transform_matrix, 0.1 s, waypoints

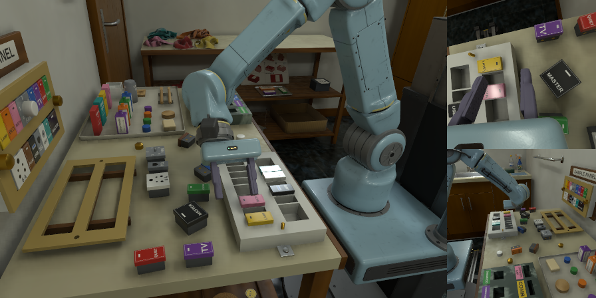R 494 190 73, -1 73 -68, 100 1 -1, 51. Camera 576 600 388, -17 -86 -48, -98 19 2
matrix: 0.002 1.000 -0.013 0.494 0.684 0.008 0.729 0.190 0.729 -0.010 -0.684 0.073; gripper: 0.051

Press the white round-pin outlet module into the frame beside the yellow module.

matrix: -0.005 1.000 -0.018 0.530 0.821 0.015 0.570 0.159 0.570 -0.011 -0.821 0.073
